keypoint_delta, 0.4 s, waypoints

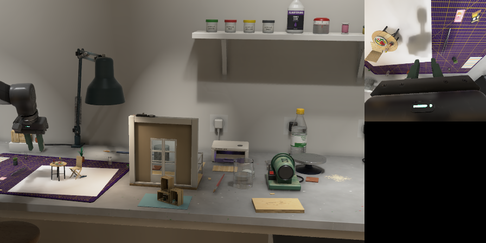R -536 515 1922, 5 93 35, -99 0 14, 30. Base. Camera 624, 0 21 98, 100 -1 0

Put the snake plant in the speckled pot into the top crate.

R390523612487511473486511457 B500500500
